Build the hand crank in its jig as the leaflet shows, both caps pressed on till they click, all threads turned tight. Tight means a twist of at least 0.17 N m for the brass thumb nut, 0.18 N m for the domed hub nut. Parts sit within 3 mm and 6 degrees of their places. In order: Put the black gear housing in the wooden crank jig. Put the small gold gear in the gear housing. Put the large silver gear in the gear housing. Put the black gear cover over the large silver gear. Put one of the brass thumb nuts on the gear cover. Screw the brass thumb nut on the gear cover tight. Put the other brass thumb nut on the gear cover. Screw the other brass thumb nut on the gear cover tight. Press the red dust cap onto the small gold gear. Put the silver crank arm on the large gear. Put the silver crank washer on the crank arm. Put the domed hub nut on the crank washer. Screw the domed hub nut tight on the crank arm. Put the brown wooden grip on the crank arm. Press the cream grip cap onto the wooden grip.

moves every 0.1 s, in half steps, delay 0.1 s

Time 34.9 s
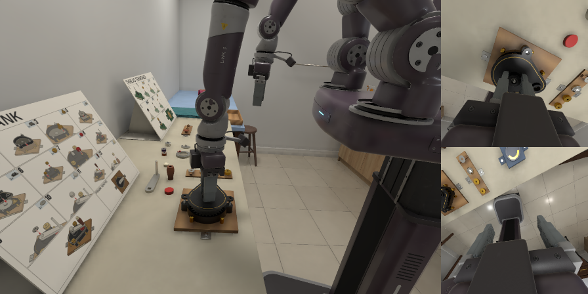C523 R536538447500600500525500597094e574421446 L498584368500600500473500596027e515459365

L502506499
L502506501
L502508501
L502508501
L502506501
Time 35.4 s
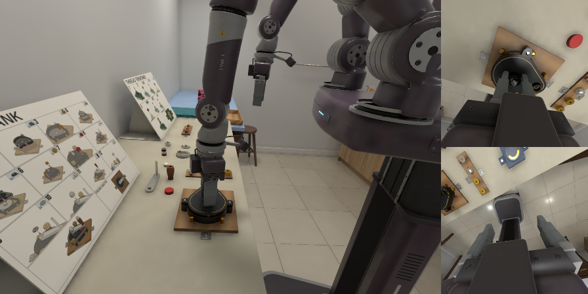C523 R536538447500600500525500597094e574421446 L498587368500600500473500596027e514461365

L502506501
L502506501
L502506501
L500498500
L502498501
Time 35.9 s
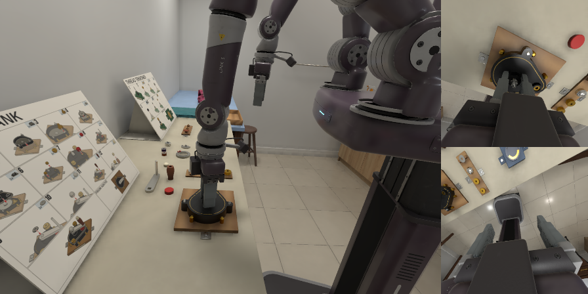C523 R536538447500600500525500597094e574422446 L498587368500600500473500596027e513462365

hold
hold
hold
hold
L502498499500500500513
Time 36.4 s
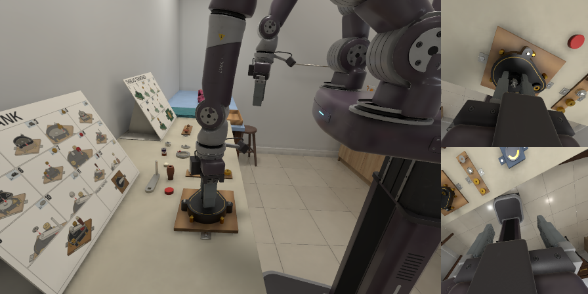C523 R536538447500600500525500597094e574422446 L498587368500600500473500596027e513462365

hold
hold
hold
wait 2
R501498521500504500500 L502472501
R496496545500508500500 L505444505499500502503
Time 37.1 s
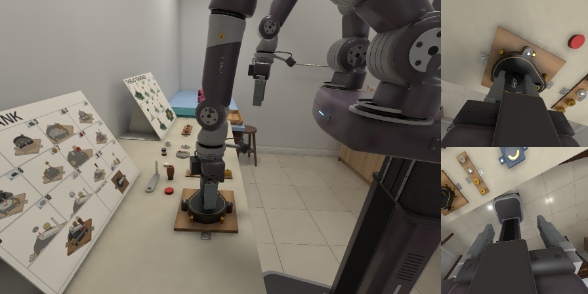C523 R536538449500600500526500597094e574422446 L498585368501600500473500596040e514460365

R494494569500510500500 L510436534499504502500
R492494585502512501500 L518446565500508500500
R490494592502514501500 L524466589501512498500
R491496587502514501500 L527486600501512498500
R491496572502512501500 L527498607502514501500
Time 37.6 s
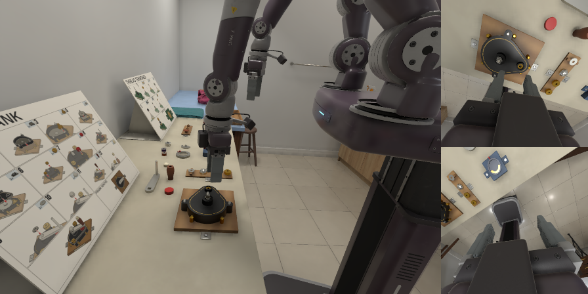C523 R533537469500600499536501593094e572423455 L502574385500600499480501598043e523451377

R495496550502510501500 L529500607502514501500
R499496527 L529498607502516499500
R504498509 L529502607502516499500
R502498501 L529518601502514501500
L525532592502512501500
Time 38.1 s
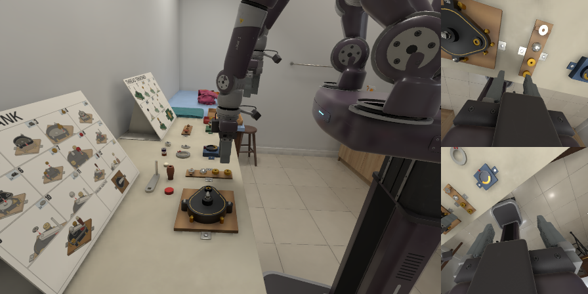C523 R533536476500600500540500592094e572423458 L509576412499600499493501600043e530455395

L518546563502508499500
L510548532502504499500
L506532510
L504512501
hold
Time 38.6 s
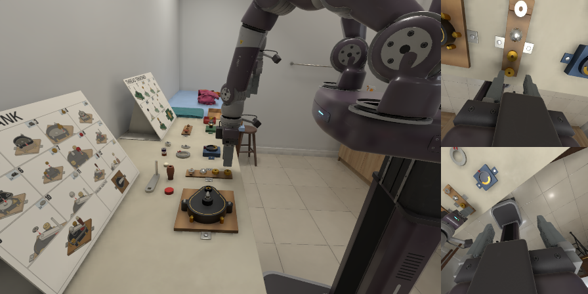C523 R532536476500600500540500592094e572423458 L511585421500600500497500600043e531463402

hold
L501498498
hold
R501498496
L499498496
R503496497
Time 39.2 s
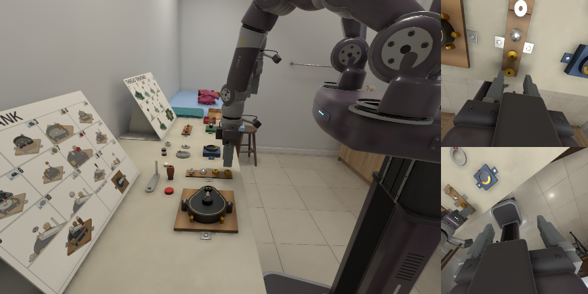C523 R532536476500600500540500591094e572423458 L511585421500600500497500600043e531463402

hold
hold
hold
L507516489
L509534482500502500500
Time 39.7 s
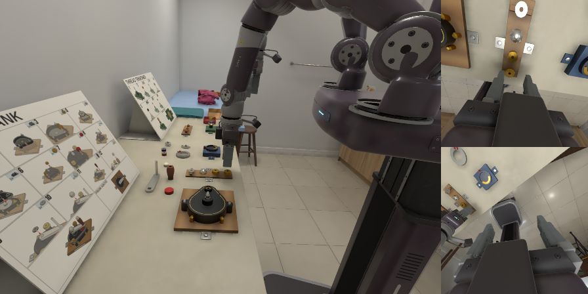C523 R532536476500600500540500592094e572423458 L512586420500600500497500600043e530464402

L509542484
L504536493
L503522497
hold
hold
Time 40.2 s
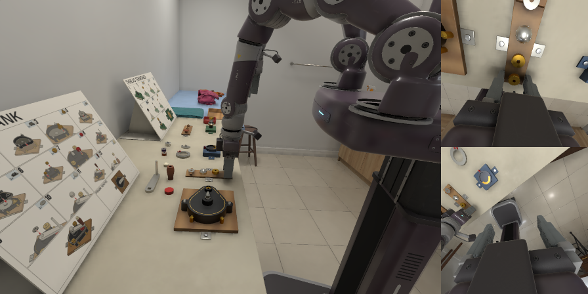C523 R532536476500600500540500592094e572423458 L513594418500600500498500600043e528471403

hold
hold
L501498498500500500460
L501498498500500500460
L501498498500500500472
hold
